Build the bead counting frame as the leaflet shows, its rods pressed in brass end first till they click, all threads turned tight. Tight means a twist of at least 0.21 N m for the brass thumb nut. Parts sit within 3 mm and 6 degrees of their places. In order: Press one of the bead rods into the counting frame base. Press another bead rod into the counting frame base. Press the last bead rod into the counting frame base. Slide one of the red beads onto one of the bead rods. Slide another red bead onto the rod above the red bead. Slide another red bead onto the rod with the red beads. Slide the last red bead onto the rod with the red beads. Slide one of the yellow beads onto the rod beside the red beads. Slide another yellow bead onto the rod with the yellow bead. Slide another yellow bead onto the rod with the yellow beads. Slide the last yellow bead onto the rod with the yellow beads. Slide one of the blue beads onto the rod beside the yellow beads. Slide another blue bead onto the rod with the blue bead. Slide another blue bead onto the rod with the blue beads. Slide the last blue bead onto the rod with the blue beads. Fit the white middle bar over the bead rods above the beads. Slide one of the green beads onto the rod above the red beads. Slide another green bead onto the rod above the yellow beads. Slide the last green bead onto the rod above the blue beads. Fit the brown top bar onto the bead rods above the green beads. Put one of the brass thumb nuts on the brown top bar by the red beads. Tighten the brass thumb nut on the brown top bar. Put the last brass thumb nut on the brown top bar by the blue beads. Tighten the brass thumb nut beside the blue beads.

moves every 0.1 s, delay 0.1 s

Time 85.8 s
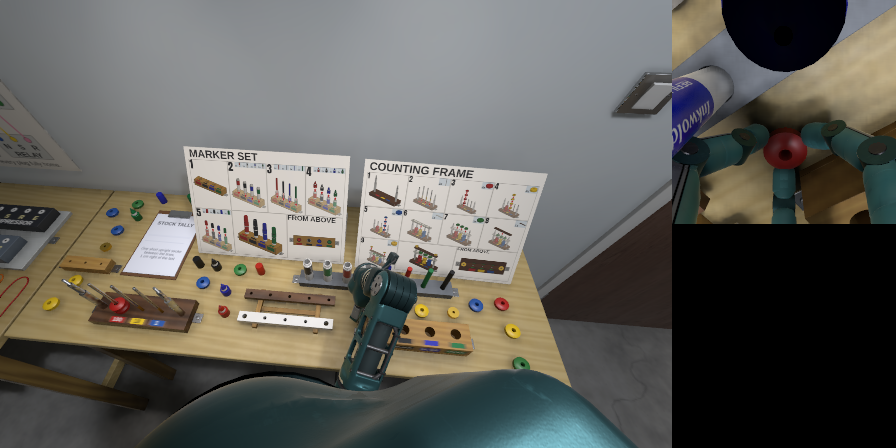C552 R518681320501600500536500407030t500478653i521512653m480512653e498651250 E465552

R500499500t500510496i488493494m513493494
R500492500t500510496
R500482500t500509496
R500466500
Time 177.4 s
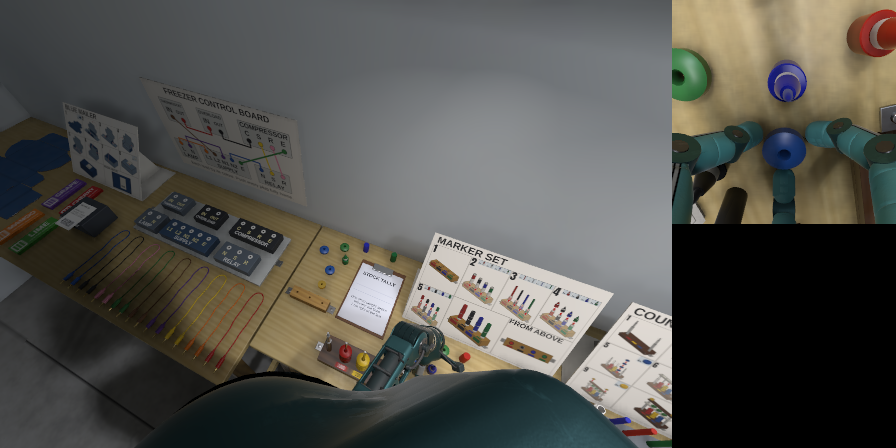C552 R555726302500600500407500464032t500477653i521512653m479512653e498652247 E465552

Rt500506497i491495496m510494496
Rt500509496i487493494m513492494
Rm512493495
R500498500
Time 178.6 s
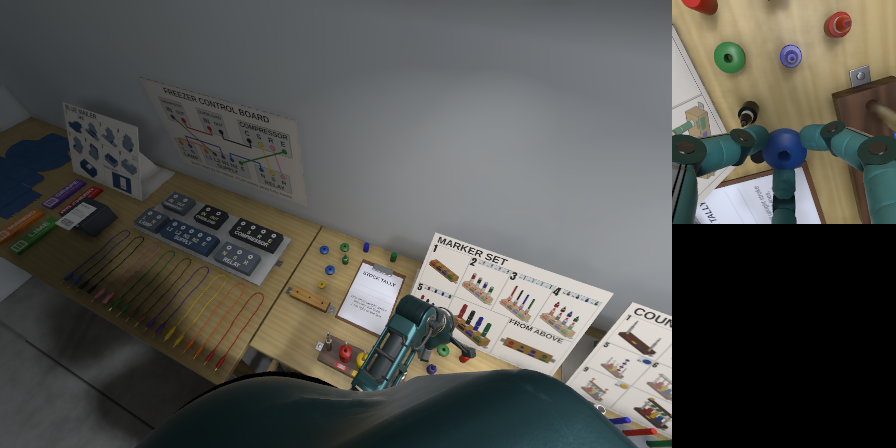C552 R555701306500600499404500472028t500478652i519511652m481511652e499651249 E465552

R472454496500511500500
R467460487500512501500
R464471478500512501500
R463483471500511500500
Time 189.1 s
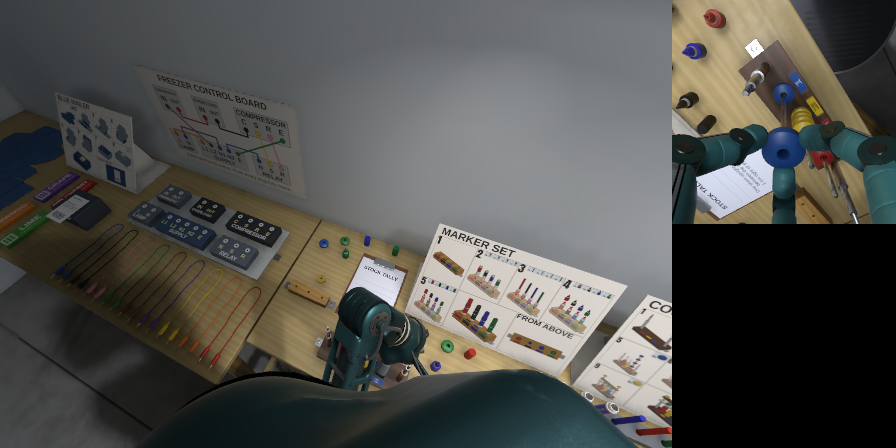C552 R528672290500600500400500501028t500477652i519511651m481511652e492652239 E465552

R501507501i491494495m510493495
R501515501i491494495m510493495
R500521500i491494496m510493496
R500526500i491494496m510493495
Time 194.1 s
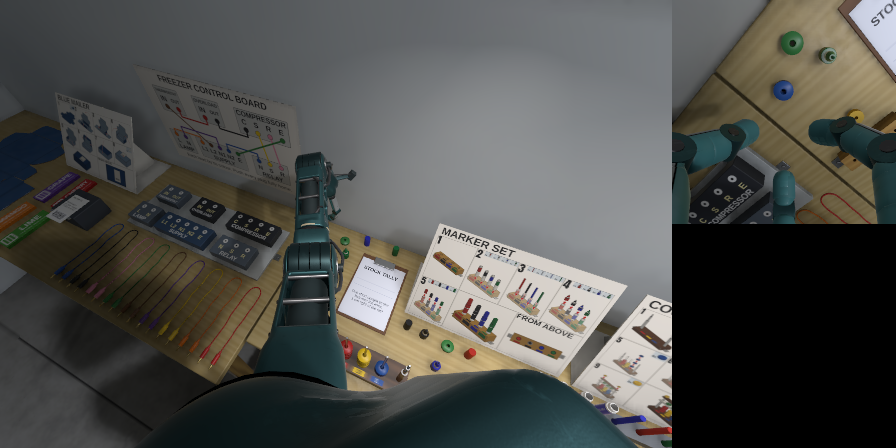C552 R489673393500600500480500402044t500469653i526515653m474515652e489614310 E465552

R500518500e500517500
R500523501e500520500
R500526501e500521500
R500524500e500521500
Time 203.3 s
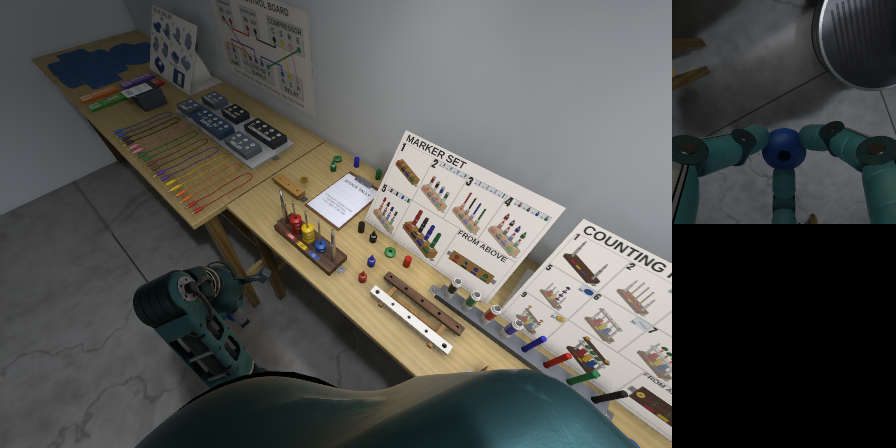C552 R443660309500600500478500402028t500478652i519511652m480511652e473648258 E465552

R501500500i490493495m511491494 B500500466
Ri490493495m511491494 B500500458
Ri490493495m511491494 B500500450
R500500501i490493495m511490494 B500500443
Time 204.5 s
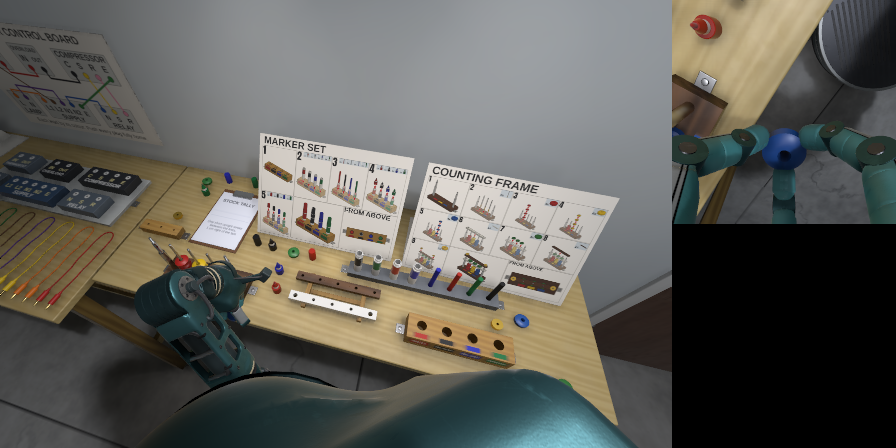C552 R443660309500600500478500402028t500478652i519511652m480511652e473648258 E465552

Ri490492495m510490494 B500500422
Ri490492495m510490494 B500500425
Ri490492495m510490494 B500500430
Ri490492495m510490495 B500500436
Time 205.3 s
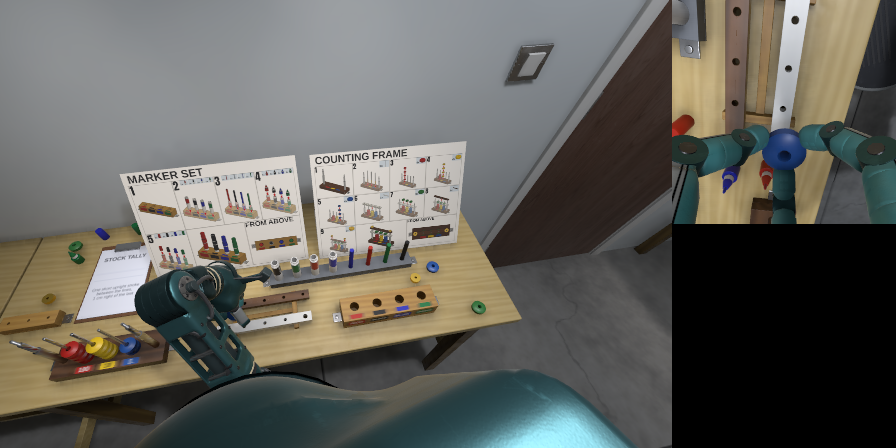C552 R443660309500600500478500402028t500478652i519511652m480512652e473648258 E465552

Ri490492495m511490494 B500500476
R499500499i490492495m510490494 B500500485
Ri490492495m510490494
Ri490492495m510490494
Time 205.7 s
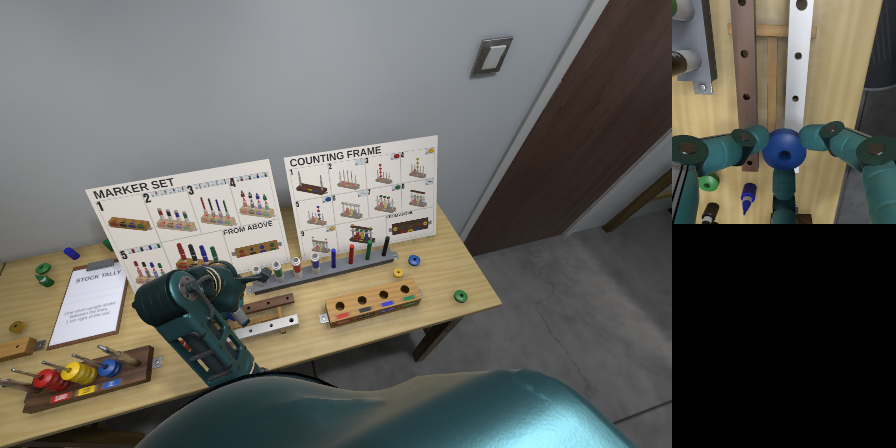C552 R443660308500600500478500402028t500478652i519511652m480512651e473648258 E465552

Ri490492495m510490495
Ri490492495m510490495
Ri491492495m510490495
Ri491492495m510490494
Ri491492495m510490494
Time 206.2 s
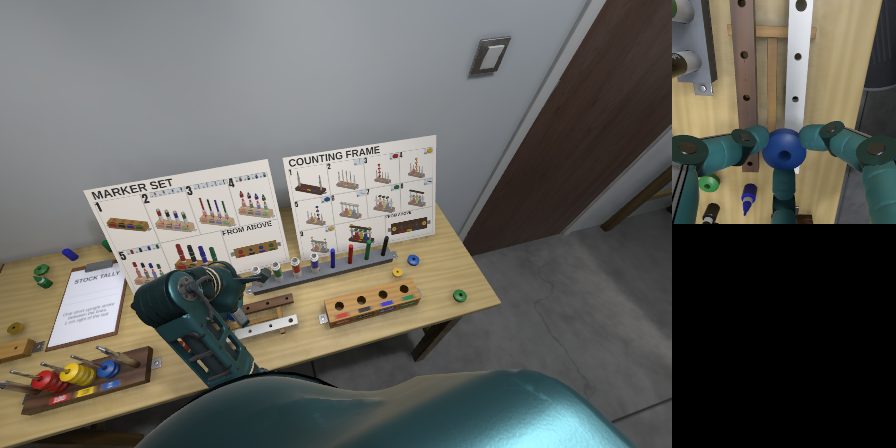C552 R443660308500600500478500402028t500478652i519511652m480512652e473648258 E465552

Ri491493495m510490494
Ri491492495m510490495
Ri491492495m510490495
R498499500i491492495m510490494
R492497499500498500500i491492495m510490494
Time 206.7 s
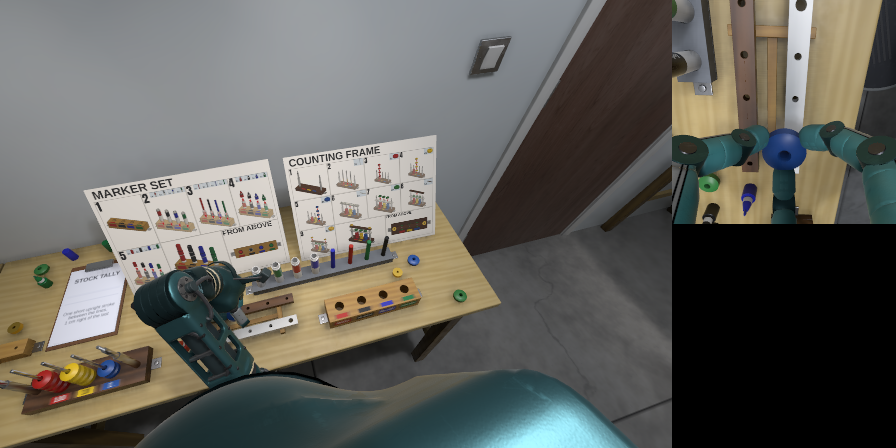C552 R443660308500600500478500402028t500478652i519511652m480512652e473648258 E465552

R483495499501495500500i491493495m510490494
R469490498502492501500i491493496m510490495
R458485497502489501500i491492496m510490495
R453482495501488501500i491492496m510490495
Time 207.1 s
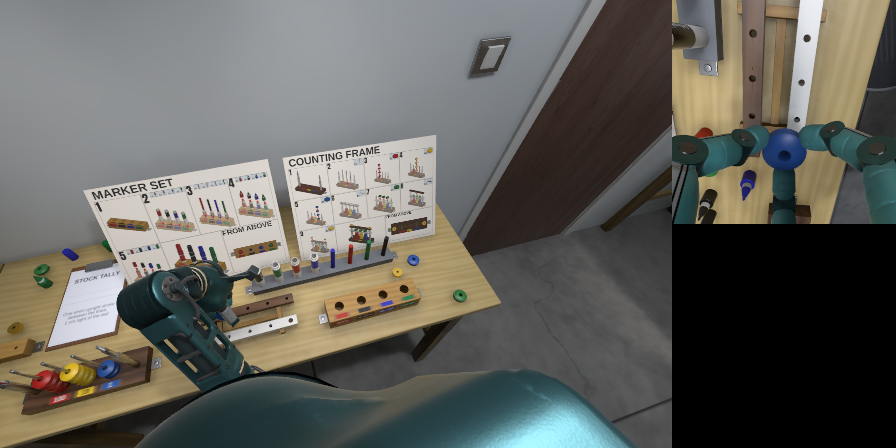C552 R436657308500600501485501401028t500478652i519511652m480511651e468646259 E465552

R451480494501488501500i490492495m510490494
R452478493501489501500t500509496i491492495m510490494
R454476491501489501500i491492495m510490494
R454475490500489501500i491492495m510490495
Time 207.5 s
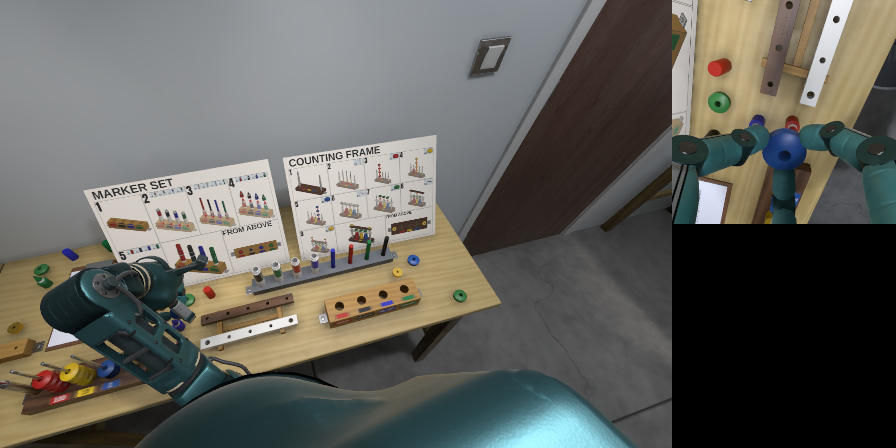C552 R415649306499600503502503400028t500478652i519511652m480512651e454640262 E465552

R455476487500489501500i491492495m510490495
R456480482499489500500i491492495m510490495
R456486476499489500500i491492495m510490494
R458494471499490500500i491493495m510490494
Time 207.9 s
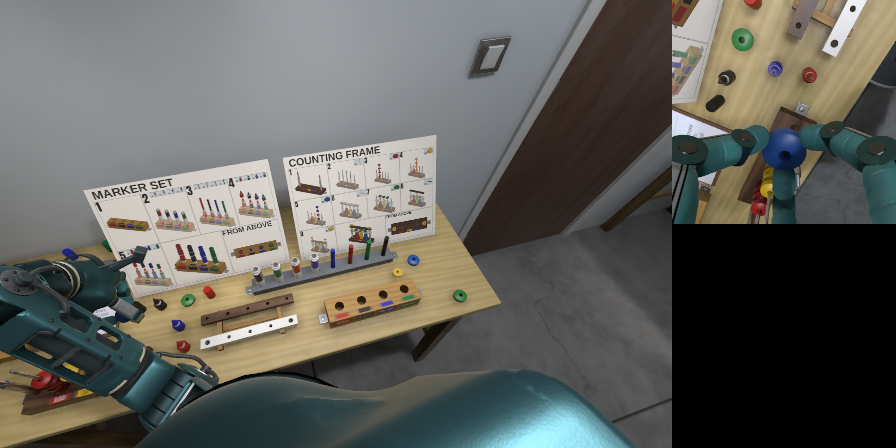C552 R395639300499600502519503402028t500478652i519511652m480512652e440630262 E465552

R461502469499490499500i491493495m510490494
R467506472499491499500i491493496m510490495
R474508477499493500500i491492496m510490495
R485510487i491492496m510490495
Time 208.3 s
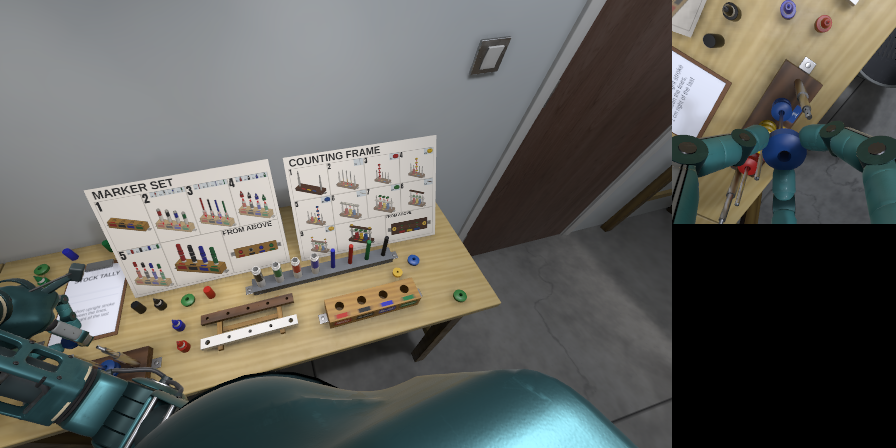C552 R377639286501600501534500406028t500478652i519511652m480512651e431624255 E465552

R495510496i491492495m510490494
R500507500i491492495m510490494
Ri491492495m510490494
Ri491492495m510490494
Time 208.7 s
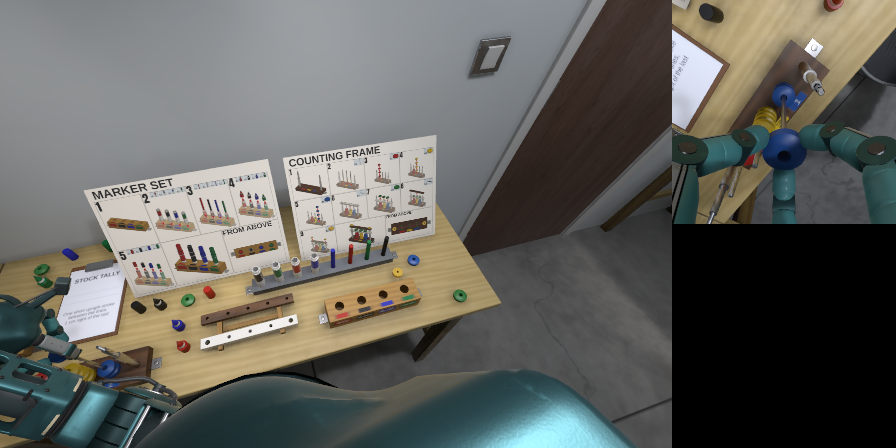C552 R374643284500600500536500407028t500478652i519511652m480512651e431625254 E465552

Ri491492496m510490495
R500501500t500510496i491492496m510490495
R501507501i491492496m510490495
R501514501i491492495m510490494
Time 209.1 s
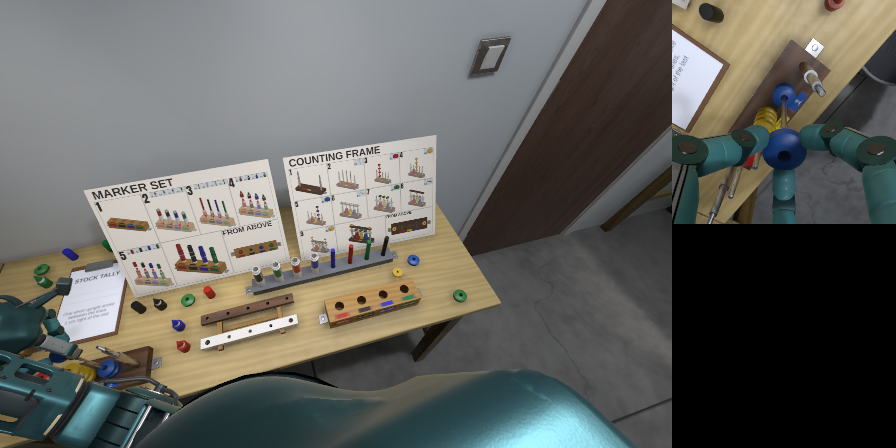C552 R374644284500600500536500407028t500478652i519511652m480512652e432626254 E465552

R500519501i491492495m510490494
R500525500i491492495m510490495
R500534500i491492495m510490495
R500540500t500507498i493495497m507493497
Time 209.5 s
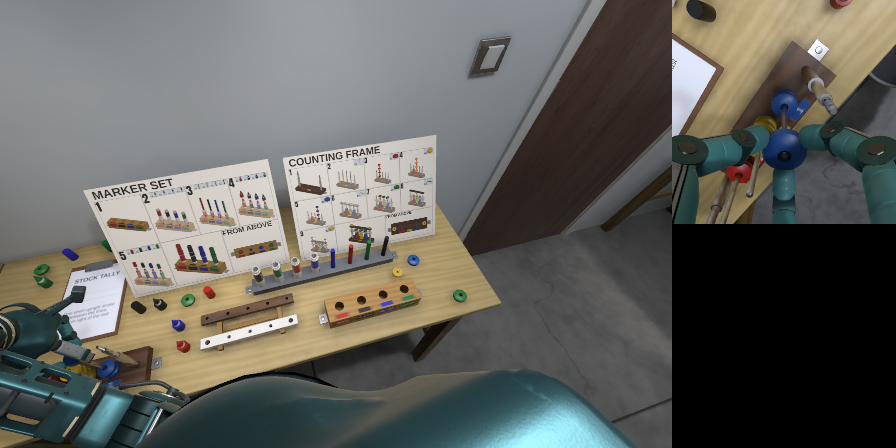C552 R374655284500600500536500407028t500478652i519511652m480512652e436630253 E465552

R500540500t500502499i498498499m502498499
R500535500t500499500i501500500m499500500
R500524500t500499500i501501500
R500514500t500498500i502501500m499501500
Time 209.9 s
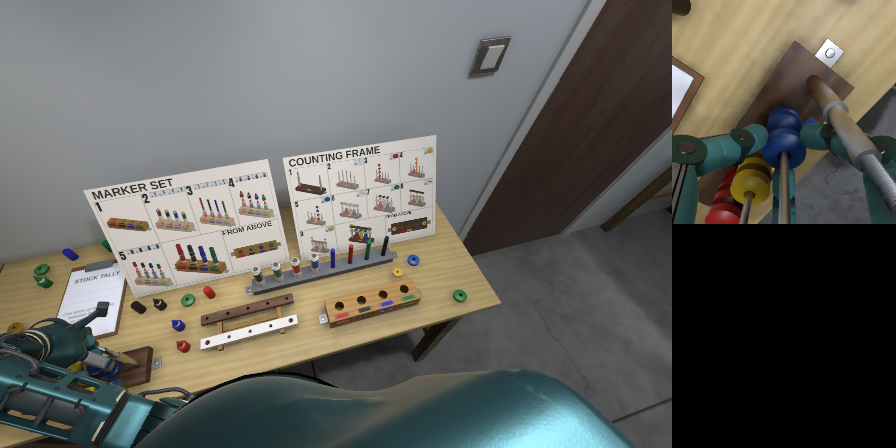C552 R374669284500600500536500407031t500477652i520512652m479512652e440634252 E465552

Rt500498500i502501500m498501500
Rt500494500i505503500m495503500
Ri505503500
R500500500t500496500m497502500
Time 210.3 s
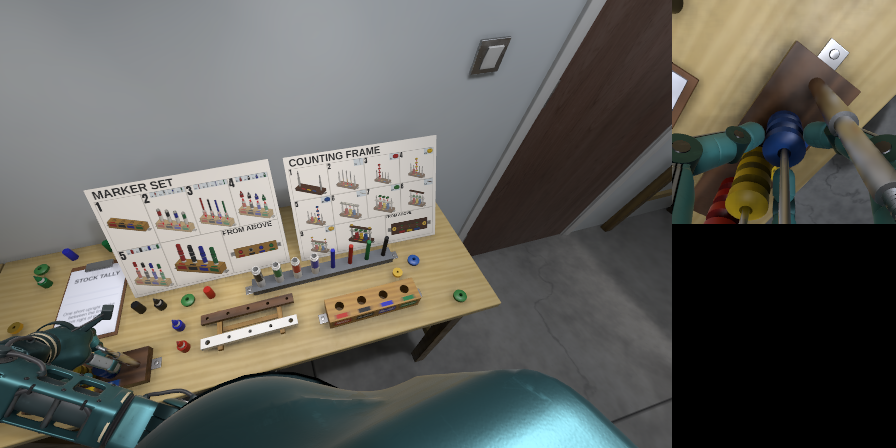C552 R374671284500600500536500407039t500472652i524514652m475514652e441634252 E465552

Rt500498500
hold
R500498500
R501491500
R500480500
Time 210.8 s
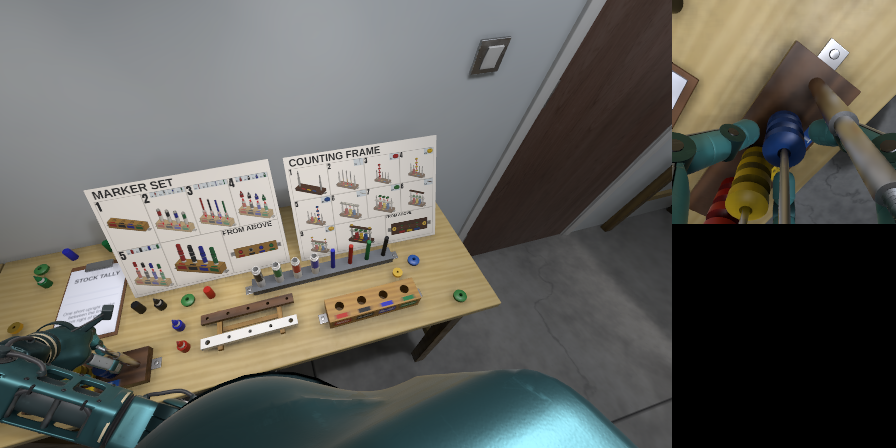C552 R374671284500600500536500407044t500469652i526515652m474515652e441634252 E465552

R500464500
R500451500
R500443500
R501444501
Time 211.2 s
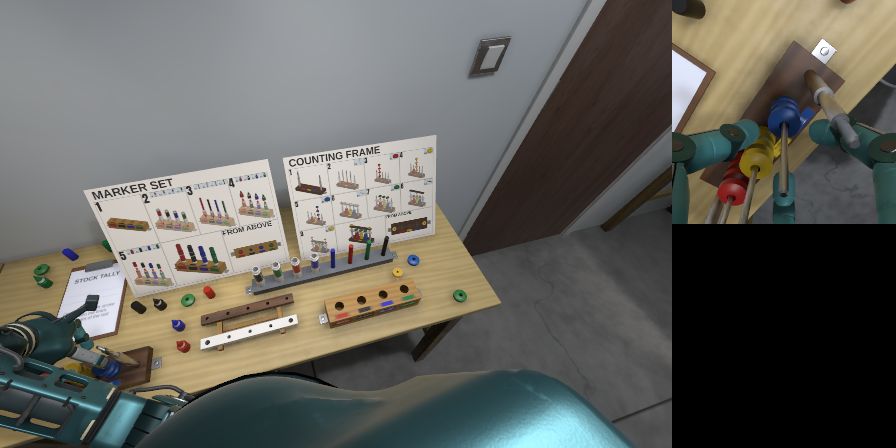C552 R374654284499600500536501407045t500469652i526515652m473515652e435629254 E465552

R504454504
R511467510500502500500
R524484523502506501500
R537498534503509501500
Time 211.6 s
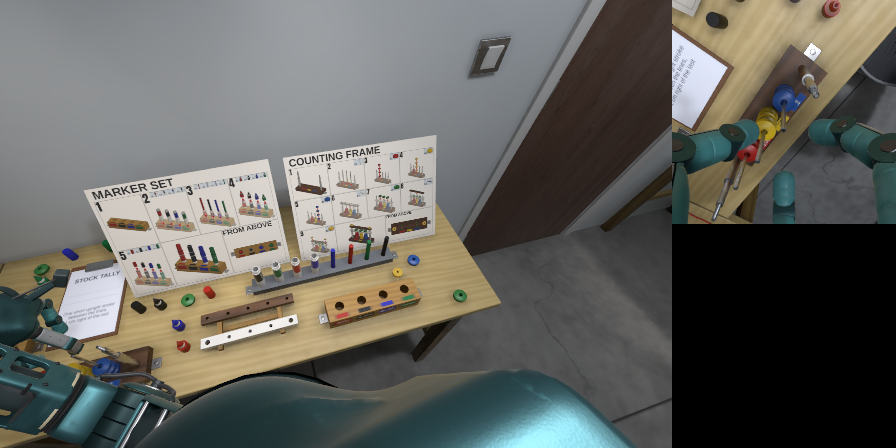C552 R377637286499600501535501406045t500469652i526515652m473515652e430624256 E465552

R546507539503510501500
R551511539502511501500
R554514536502511501500
R555514533502512500500
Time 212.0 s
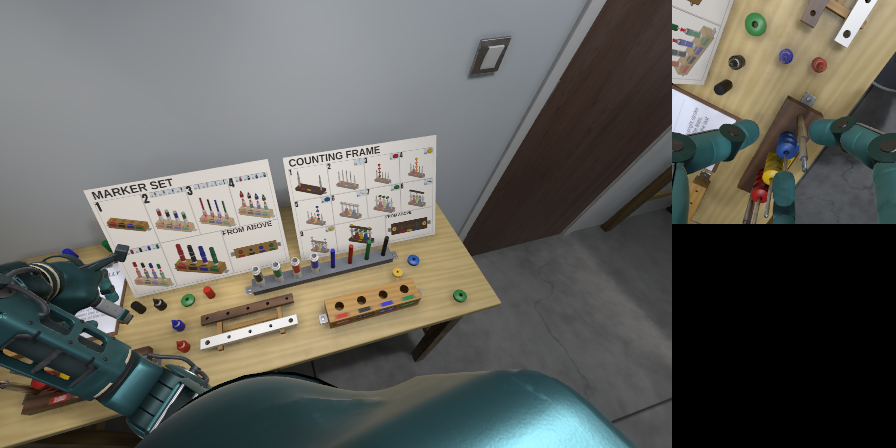C552 R398639304497600505519506402045t500469652i526515652m473515652e444633264 E465552

R556512531502512500500
R558511529501512500500
R559511527500512499500
R560510525500513499500
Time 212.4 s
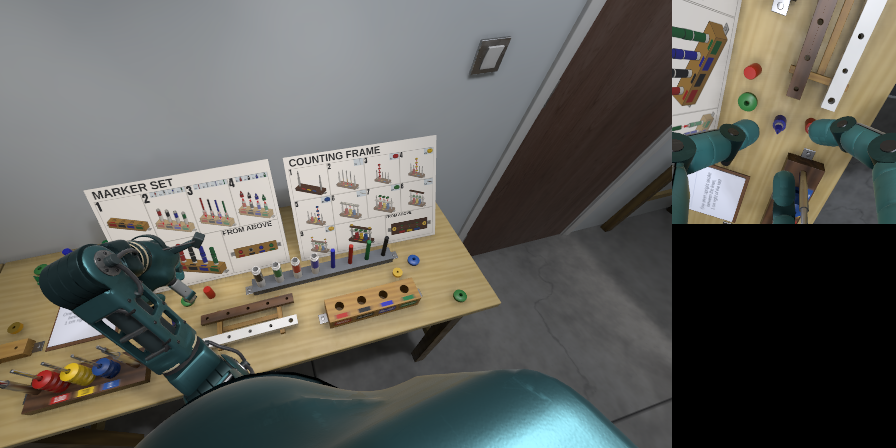C552 R423644317497600507501507400045t500469652i526515652m473515652e459640269 E465552

R560508524500513499500
R561506523499513499500
R561505521498513499500
R562505521499513500500
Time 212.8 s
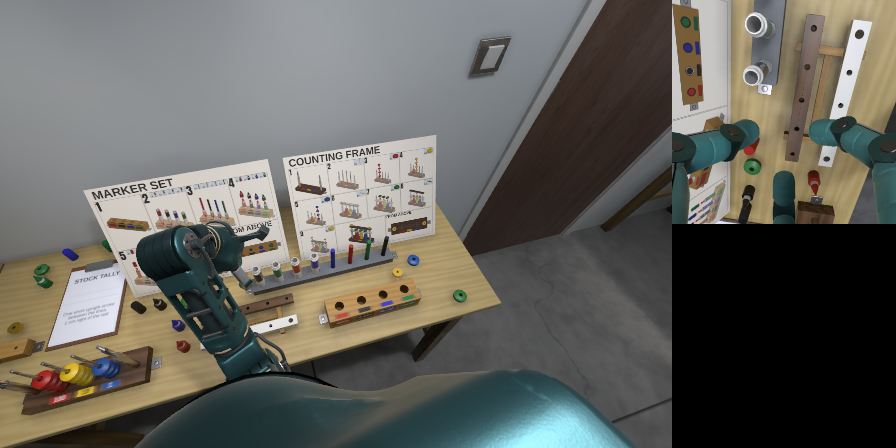C552 R446647326499600507484506401045t500469652i526515652m473515652e468642271 E465552

R563504521499513500500
R563503520499514499500
R562503519499514499500
R562503518499513499500
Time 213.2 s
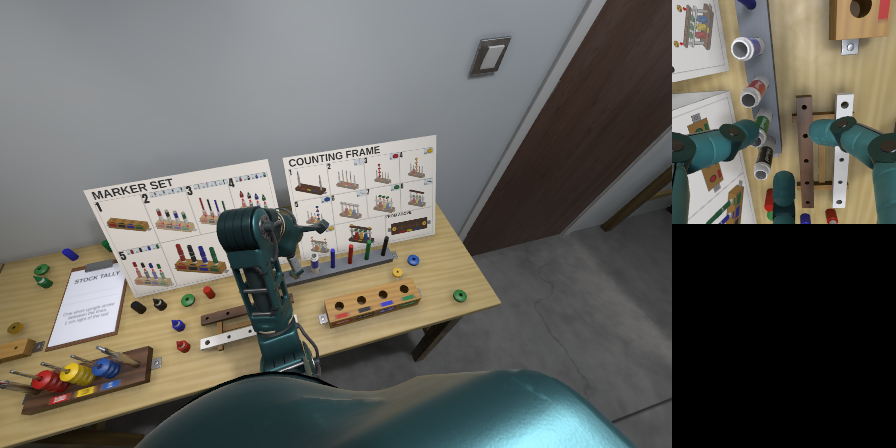C552 R473649335499600504464504407045t500469652i526515652m473515652e480643276 E465552

R563503518499513500500
R563504517499514500500
R563503517500514499500
R563502516500513499500
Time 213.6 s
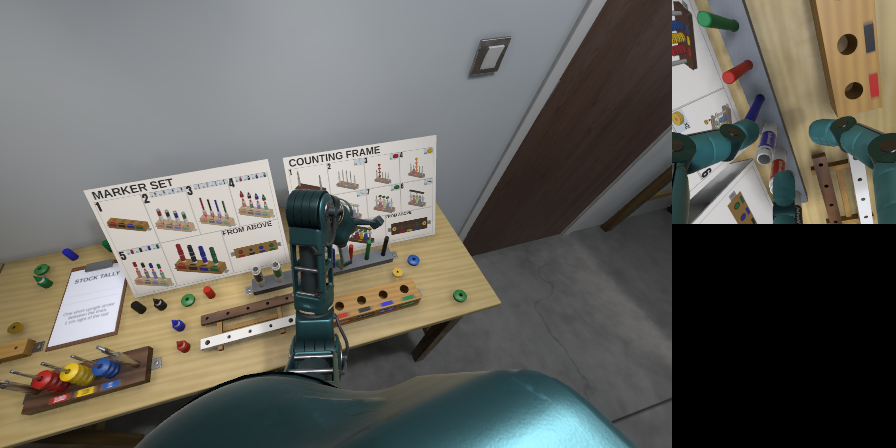C552 R501651342499600502446501416045t500469652i526515652m473515652e492641281 E465552

R564501516500512500500
R564502516500512500500
R563505516500513500500
R560510517500514500500
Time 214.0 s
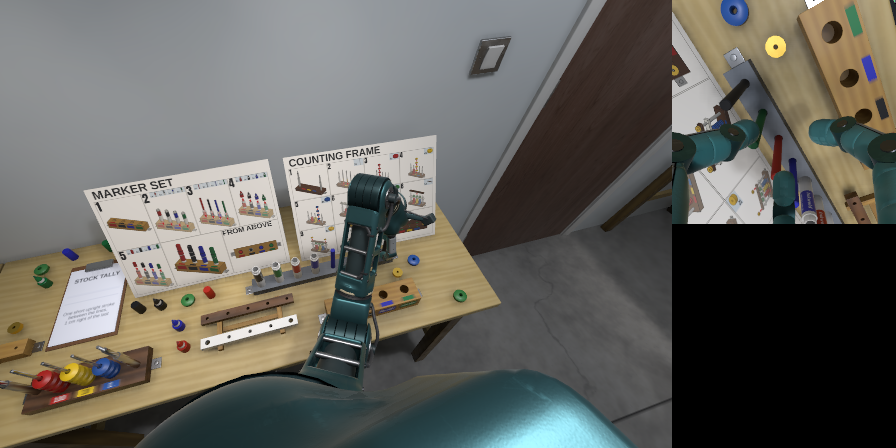C552 R532652350499600501429500429045t500469652i526515652m473515652e507635288 E465552

R553522518500514499500
R542534517500513499500
R526539513500510499500
R513536509500506498500
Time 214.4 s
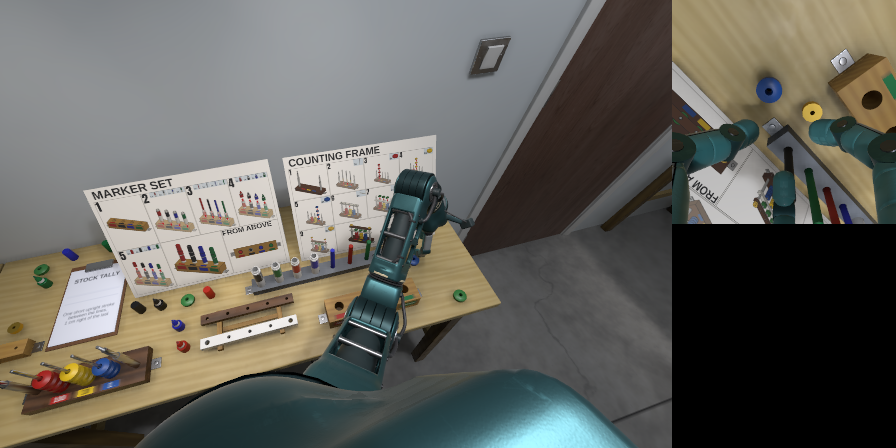C552 R552661356498600500418499443045t500469652i526515652m473515652e514631291 E465552

R504526505
R499516502
R498508501
hold
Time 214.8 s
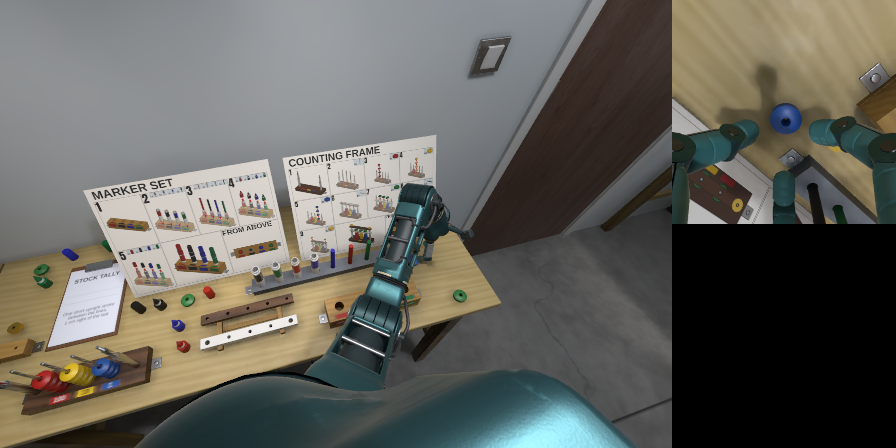C552 R556673358500600500415499448045t500469652i526515652m473515652e515631291 E465552

hold
R500501500
R500507499500501500500
R500514498
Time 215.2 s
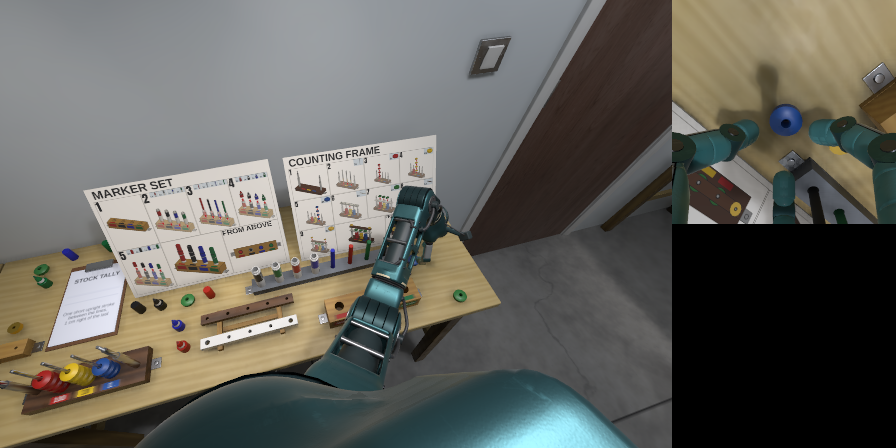C552 R556674358500600500415500447045t500469652i526515652m473515652e515631290 E465552

R500521498
R500525499
R500521499
R500514500t500503500i498499500m502499500
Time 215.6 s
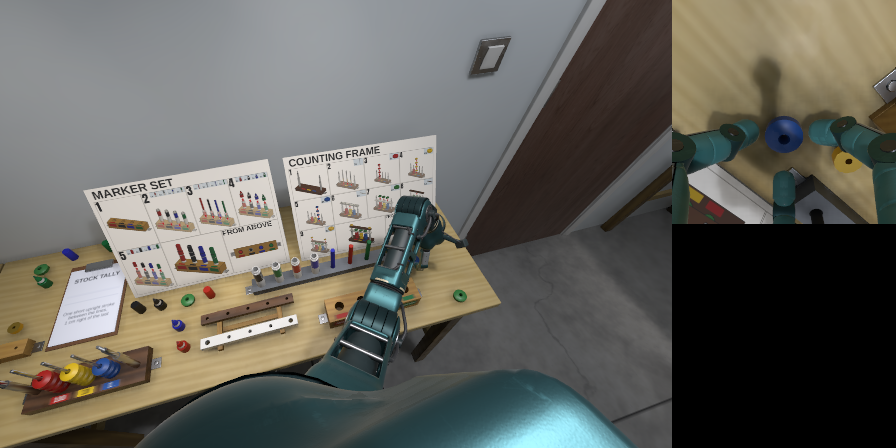C552 R556682358500600500414500448045t500469652i526515652m473515652e514632289 E465552

R500506500t500508500i493496500m507496500
Rt500512500i490494500m510494500
R500500500t500501500i498499500m501499500
Rt500504498i494497497m505497498
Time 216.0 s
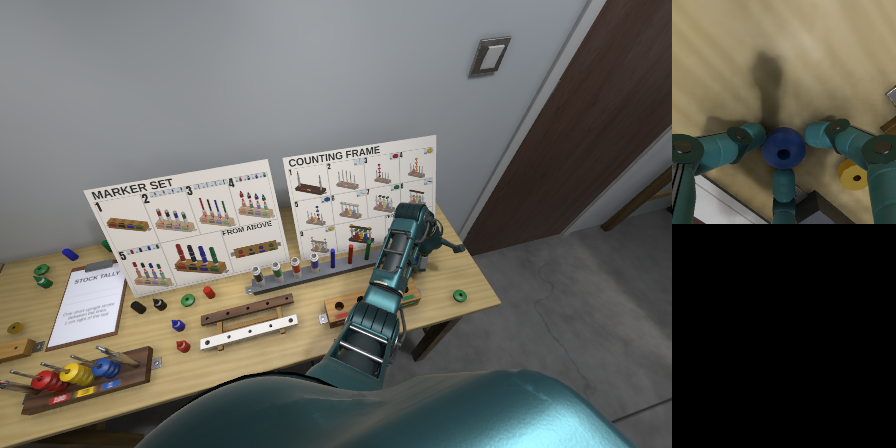C552 R556686358500600500414500448030t500478653i521512653m479512653e514633289 E465552

Rt500507496i490494495m510494495
Rt500510496i488493494m512493494
R500498500
R500491500m511494495
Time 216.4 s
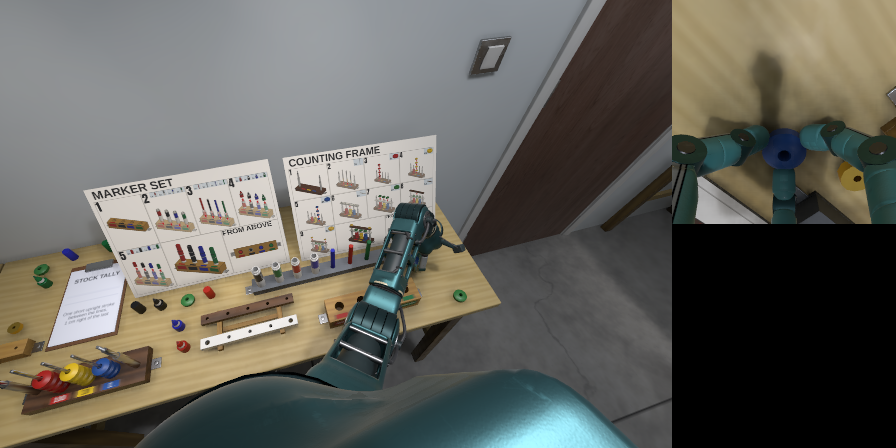C552 R556686358500600500414500448028t500479651i520511652m480511652e514633289 E465552

R499481499
R498464495500498500500
R495451489500496501500
R482452479500491501500
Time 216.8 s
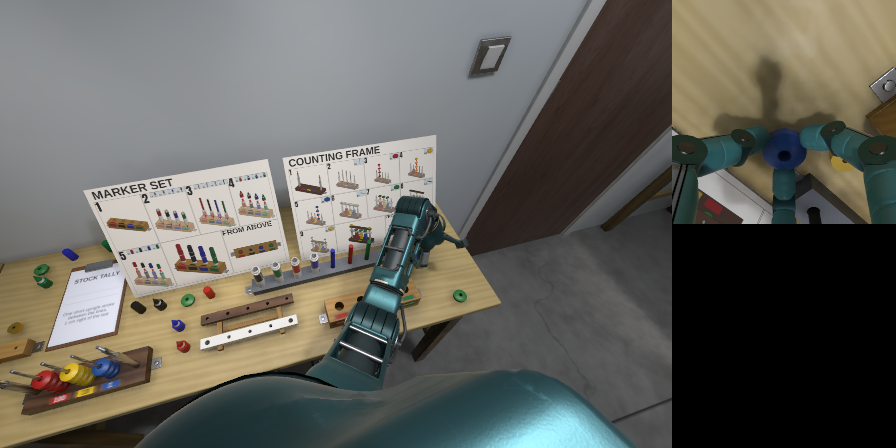C552 R555677357500600500415500447028t500479651i520511652m480511651e514633288 E465552

R465461471500486501500
R448474472500485500500
R437485479500485500500
R432492484499486500500
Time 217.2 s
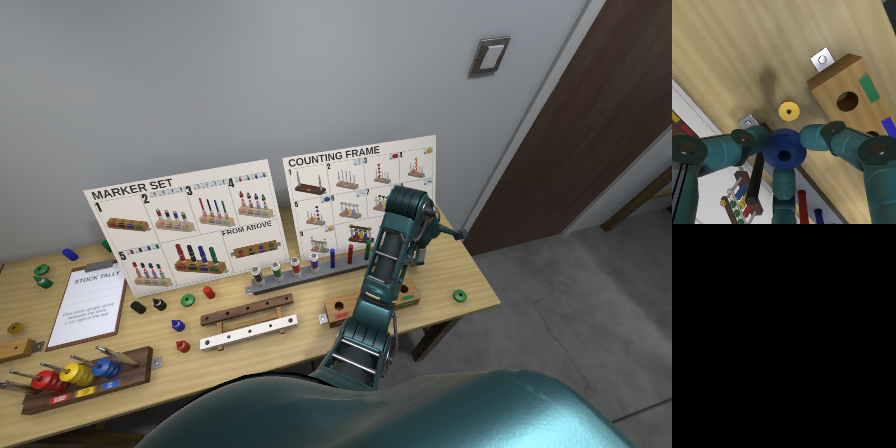C552 R542660347500600502425501434028t500479651i520511652m480511651e508638283 E465552

R431495486499487500500
R432495486499487500500
R432494485500486501500
R432493484500486501500
